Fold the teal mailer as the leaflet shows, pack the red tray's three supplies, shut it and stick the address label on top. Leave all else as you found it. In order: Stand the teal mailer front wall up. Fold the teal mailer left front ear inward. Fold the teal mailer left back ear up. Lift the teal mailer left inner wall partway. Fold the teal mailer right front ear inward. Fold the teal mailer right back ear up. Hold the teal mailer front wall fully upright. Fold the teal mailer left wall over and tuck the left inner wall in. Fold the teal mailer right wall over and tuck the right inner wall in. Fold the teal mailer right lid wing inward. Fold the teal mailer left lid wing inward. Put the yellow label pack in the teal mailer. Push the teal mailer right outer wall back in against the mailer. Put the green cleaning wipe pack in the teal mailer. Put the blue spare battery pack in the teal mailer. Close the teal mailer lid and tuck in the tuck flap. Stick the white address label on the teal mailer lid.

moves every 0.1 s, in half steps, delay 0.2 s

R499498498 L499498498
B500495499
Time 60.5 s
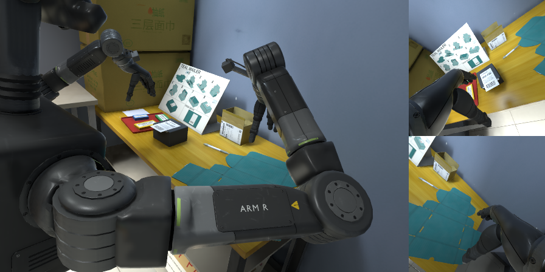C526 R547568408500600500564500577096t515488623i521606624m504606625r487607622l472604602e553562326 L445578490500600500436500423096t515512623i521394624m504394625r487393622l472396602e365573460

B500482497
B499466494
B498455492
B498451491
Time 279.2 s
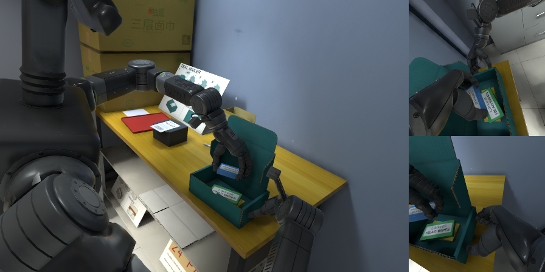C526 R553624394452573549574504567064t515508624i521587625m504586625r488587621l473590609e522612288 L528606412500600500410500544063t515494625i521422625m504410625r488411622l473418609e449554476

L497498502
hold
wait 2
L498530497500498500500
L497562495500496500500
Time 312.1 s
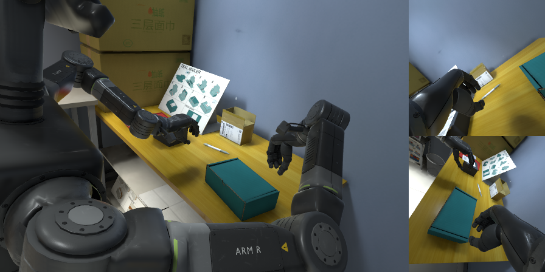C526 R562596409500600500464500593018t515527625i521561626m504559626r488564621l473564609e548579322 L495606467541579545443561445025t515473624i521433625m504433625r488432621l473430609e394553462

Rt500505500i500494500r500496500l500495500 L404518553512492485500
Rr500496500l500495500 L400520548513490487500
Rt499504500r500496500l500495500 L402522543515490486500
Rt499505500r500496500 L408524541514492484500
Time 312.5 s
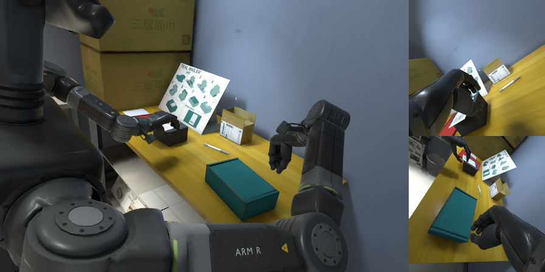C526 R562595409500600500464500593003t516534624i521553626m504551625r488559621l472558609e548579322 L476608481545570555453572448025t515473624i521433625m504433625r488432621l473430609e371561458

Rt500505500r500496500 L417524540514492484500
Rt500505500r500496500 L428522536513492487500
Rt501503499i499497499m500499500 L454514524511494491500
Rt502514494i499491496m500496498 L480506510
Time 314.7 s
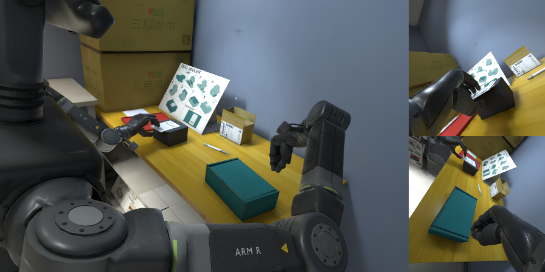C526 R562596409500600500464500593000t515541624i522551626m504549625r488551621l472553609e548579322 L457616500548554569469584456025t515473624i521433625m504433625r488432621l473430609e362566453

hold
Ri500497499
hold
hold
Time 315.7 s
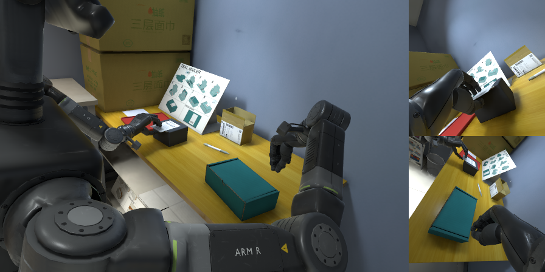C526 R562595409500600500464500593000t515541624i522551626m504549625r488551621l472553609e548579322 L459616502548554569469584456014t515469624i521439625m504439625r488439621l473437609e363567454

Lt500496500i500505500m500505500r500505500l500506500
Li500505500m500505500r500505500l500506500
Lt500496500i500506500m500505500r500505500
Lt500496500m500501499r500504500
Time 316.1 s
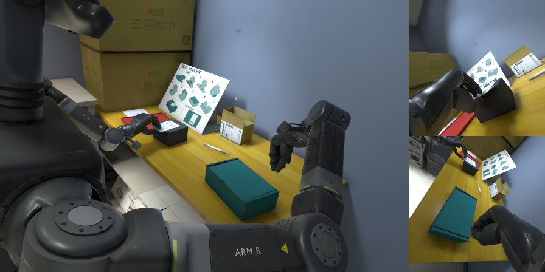C526 R562595409500600500464500593000t515541624i521551626m504549625r488551621l472553609e548579322 L459616502548554569469584456004t515465624i521445626m504446626r488445622l473444610e363567454

Lt500495500i500501499m500500499
Lt500495499i500505499m500503499r500505500l500505500
Lt501490496i500508497m500504499
Lt501485494i499511496m500506498r500502499
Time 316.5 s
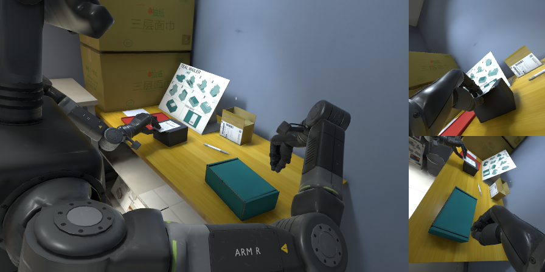C526 R562595409500600500464500593000t515541624i521551626m504549625r488551621l472553609e548579322 L459616502548554569469584456003t515464625i521446626m504446625r488449622l473447610e363566454

Lr501503498
Li499508497
Rt500502499
Lt502487496r500502499
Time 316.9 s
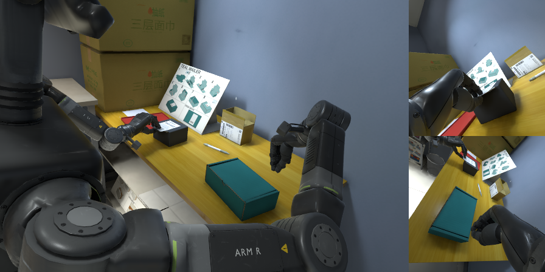C526 R562595409500600500464500593000t515541624i521551626m504549625r488551621l472553609e548579322 L459616502548553569469585456000t515463624i521449626m504448625r487450622l473451610e363566454

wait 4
L499500498
L498492497
L496482493
L493474493i499509496r501504498
L490462488
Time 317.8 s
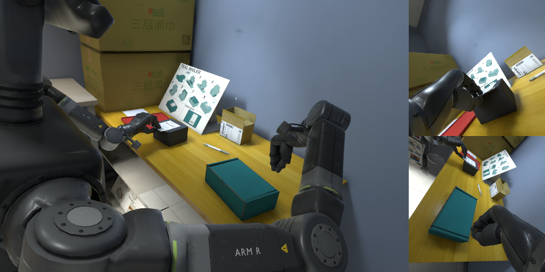C526 R562596409500600500464500593000t515541624i521551626m504549625r488551621l472553609e548579322 L459615502548554569469584456000t515462624i521449626m504448625r487450622l473451610e363566454

R500496496 L489450486
L489436486i499507497m501502499r500501500
L488420484
Rt501503500 L488428484
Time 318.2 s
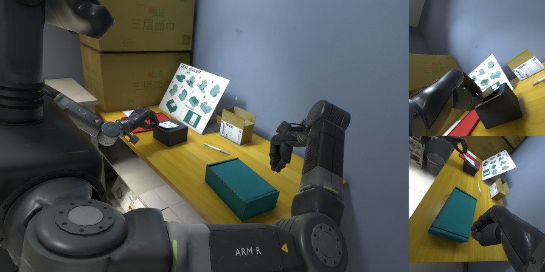C526 R562595409500600500464500593000t515541624i521551626m504549625r488551621l472553609e548579322 L457609500548554569469584456000t515461624i521450625m504449625r488453620l473451610e358565451

L494460490
Rt501503499 L500488496
hold
hold
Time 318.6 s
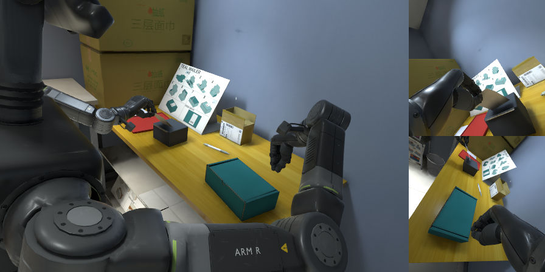C526 R562595409500600500464500593000t515541624i521551626m504549625r488551621l472553609e548579322 L455596498548554569469584456000t515461624i520450625m505449625r488453621l473451610e351563447

L516470480502504499500
L536448463503506498500
L561452450503506498500
L580476447502506499500
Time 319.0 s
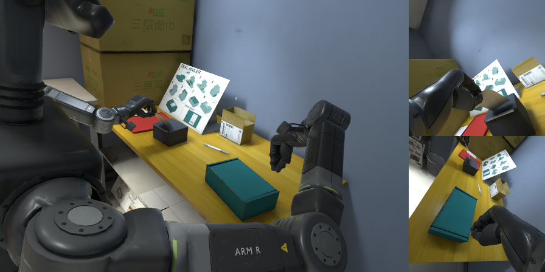C526 R562595409500600500464500593000t515541624i521551626m504549625r488551621l472553609e548579322 L456595497549554568469584456000t515461624i520450625m505449625r488453621l473451610e351563447

L592490447501508497500
L598494445502508496500e599494549
L596494442503508498500
L594492439503508498500
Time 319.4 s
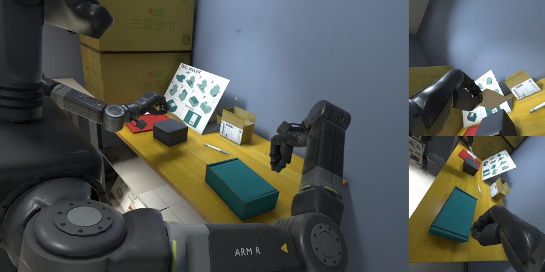C526 R562595409500600500464500593000t515541624i521551626m504549625r488551621l472553609e548579322 L472588487553552567468585459000t515461624i520450625m505449625r488453621l473451610e362563454

L590496432503508498500e610506525
L584498431503506498500e610506518
Rt500502499i500498499 L582500425503506498500e611508511
L579500422502508496500e610512502
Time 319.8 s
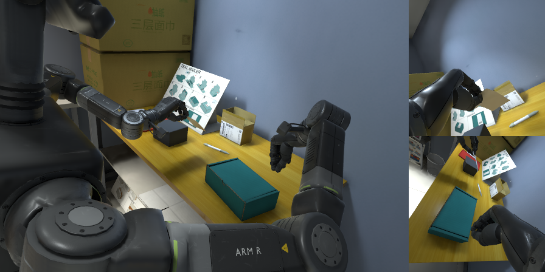C526 R562595409500600500464500593000t515541624i521551626m504549625r488551621l472553609e548579322 L494588473558549564467587463000t515461624i520450625m505449625r488453621l473451610e390563462

L574500418502508496500e606514495
L574502415503508498500e606516488
L572504415503508498500e603518480
L567504415503508498500e597518474
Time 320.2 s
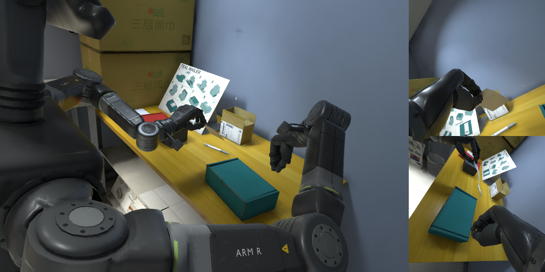C526 R562596409500600500464500593000t515541623i522551625m504549625r488551621l472553609e548579322 L508588459562547562467588466000t515461624i520450625m505449625r488453621l473451610e406565462

Ri499497499 L563506416503508498500e592520470
Rt501503499 L559506418502506496500e589520465
L555508418502506496500e583520460
Rt501503500 L555508418503508498500e577520457
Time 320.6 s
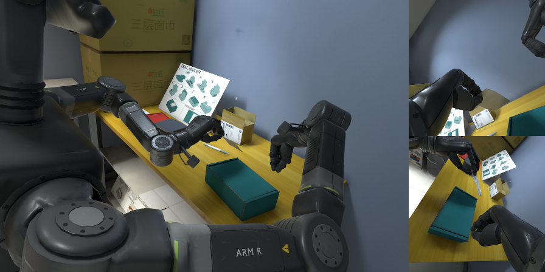C526 R563595409500600500464500593000t515541623i521551625m504549625r488551621l472553609e548579322 L523590442566545560467589470000t515461624i520450625m505449625r488453621l473451610e427569457

L554510417503508498500e573520454
L548508423503508498500e567520453
Rt501503499 L530504450e543512466
Ri500497499 L510500482
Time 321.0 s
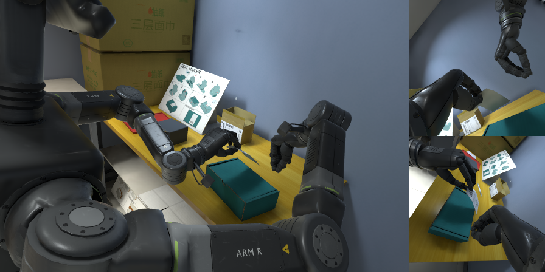C526 R563596408500600500464500593000t515541624i521551626m504549625r488551621l472553609e548579322 L536592423570542557467591473000t515461624i520450625m505449625r488453621l473451610e447574446

hold
L496498500
hold
hold
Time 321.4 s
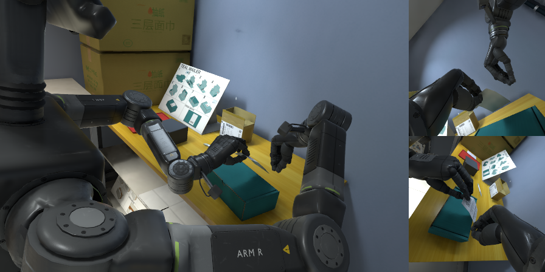C526 R563595408500600500464500593000t515542624i521551626m504549625r488551621l472553609e548579322 L539593418571542557467591474000t515461624i520450625m505449625r488453621l473451610e449574444

hold
hold
Rt500502499 L496498500
hold
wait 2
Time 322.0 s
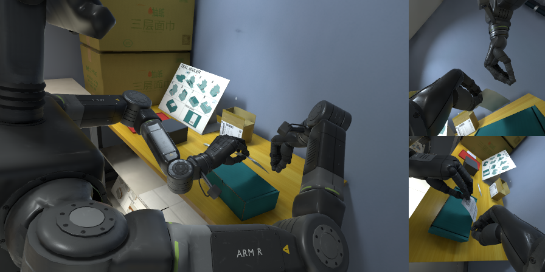C526 R563595408500600500464500593000t515541624i521551626m504549625r488551621l472553609e548579322 L539593418571542557467591474000t515461624i520450625m505449625r488453621l473451610e449574445

L496516500
L492536503
L490542499
R493500504 L489536497e500520496
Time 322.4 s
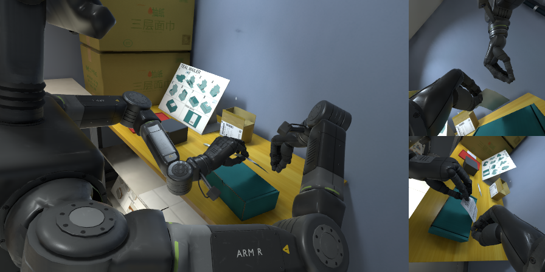C526 R563595408500600500464500593000t515541624i521551626m504549625r488551621l472553609e548579322 L539595418571542557467591474000t515461624i520450625m505449625r488453621l473451610e448575444

R473514521t501503499 L489528493t500489496i500506498m500502500e501514494
R451530543 L486526492e500514496
R438538555 L486526492e500516496
R438540555 L484526493t501488495i499508497m500504498
